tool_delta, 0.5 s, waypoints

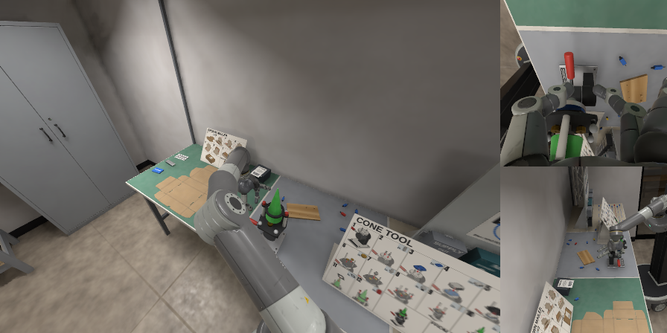R 16 699 573, 24 96 -16, 56 0 83, 32, tips 0 -29 175, 30 125 156, 0 26 178, -30 125 157. Base. Camera 904, 0 62 79, 100 0 0

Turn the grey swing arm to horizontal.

R538464567494498497499t500500500i500500500m500500500r500500500 B500500500
